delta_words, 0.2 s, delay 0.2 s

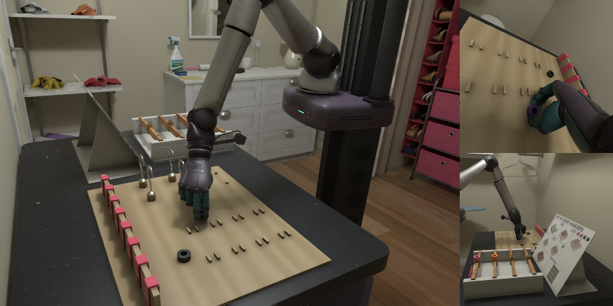R -55 460 737, 0 100 0, -5 0 -100, 21, tips 14 27 124, 24 62 126, 6 63 125, -10 41 58, -21 40 53. Base. Camera 1223, 1 37 93, 100 -3 0

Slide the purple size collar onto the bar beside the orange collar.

R right 4 up 39 away 33 cw 1 close 15t502516496i498491498m501495498r500501498l500501499 B500500500
